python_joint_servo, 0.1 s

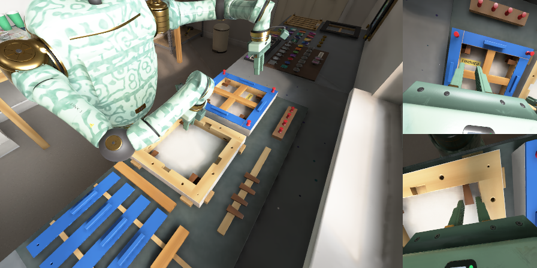R joints 73 3 -71 92 128 -138 -44, 395 39 35, -25 0 -97, -1 100 0, 27. L joints 96 67 -74 105 120 -112 73, 523 368 163, 22 0 -98, -1 -100 0, 26. Torso joints 255. Base. Camera 720 -350 562, -36 54 -76, 82 57 1
right.servo_j([1.267, 0.057, -1.239, 1.598, 2.241, -2.415, -0.774])
right.gripper.move(0.027)
left.servo_j([1.681, 1.172, -1.291, 1.838, 2.092, -1.951, 1.279])
left.gripper.move(0.026)
torso.move(0.255)
base.move(0.000, 0.000, 0.000)

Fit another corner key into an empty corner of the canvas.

right.servo_j([1.266, 0.057, -1.239, 1.596, 2.243, -2.415, -0.775])
right.gripper.move(0.034)
